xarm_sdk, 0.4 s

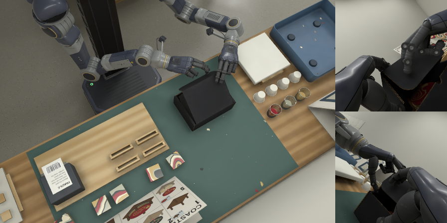R 456 210 110, 53 52 -67, 48 47 74, 76, tips 15 1 124, 24 92 125, 7 92 125, -10 40 66, -22 39 60. L 524 265 125, 54 -55 -63, -44 45 -78, 73, tips 15 -4 125, 24 -92 126, 6 -92 125, -10 -40 66, -21 -39 59. Base. Camera 888 -237 1211, -29 21 -93, 51 86 3
right.set_servo_cartesian([455.8, 209.9, 109.7, 131.9, 0.2, 134.4])
right.set_gripper_position(674)
right.move_thumb(15.1, 1.3, 124.1)
right.move_index(23.7, 92.4, 125.1)
right.move_middle(6.7, 92.5, 124.9)
right.move_ring(-9.6, 40.0, 66.0)
right.move_little(-21.6, 39.0, 59.6)
left.set_servo_cartesian([524.0, 265.1, 124.7, -129.1, 0.0, -135.5])
left.set_gripper_position(649)
left.move_thumb(14.5, -3.7, 124.7)
left.move_index(23.9, -91.7, 125.6)
left.move_middle(6.2, -92.4, 125.1)
left.move_ring(-9.8, -40.4, 66.1)
left.move_little(-21.4, -39.3, 59.2)
base.move(0.0, 0.0, 0.0)

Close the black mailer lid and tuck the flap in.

right.set_servo_cartesian([477.5, 209.2, 90.9, 132.3, 0.1, 134.3])
right.move_thumb(15.1, 1.2, 124.1)
right.move_index(23.6, 92.6, 125.1)
right.move_middle(6.2, 92.2, 125.3)
right.move_ring(-9.6, 40.0, 66.1)
right.move_little(-21.2, 38.9, 59.5)
left.set_servo_cartesian([527.1, 263.6, 120.9, -132.6, 0.1, -136.5])
left.set_gripper_position(690)
left.move_thumb(15.4, 2.2, 123.8)
left.move_index(24.4, -89.3, 126.1)
left.move_middle(6.0, -93.0, 125.0)
left.move_ring(-9.8, -40.4, 66.2)
left.move_little(-21.1, -39.2, 58.8)
base.move(0.1, 0.0, 0.0)
